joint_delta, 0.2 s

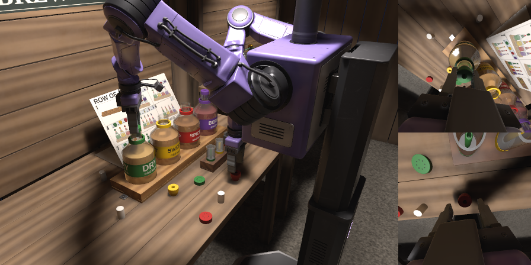R joints 111 -4 47 128 -87 -49 135, 234 -12 66, -1 0 -100, 9 -100 0, 60. L joints 139 29 28 105 -33 -64 96, 497 208 235, 1 0 -100, 61 -79 0, 35. Torso joints 746. Base. Camera -190 795 671, 52 -72 -46, -81 -58 -1

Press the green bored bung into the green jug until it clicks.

R486491489491480504511500 L501500500499502498500521 B500500500
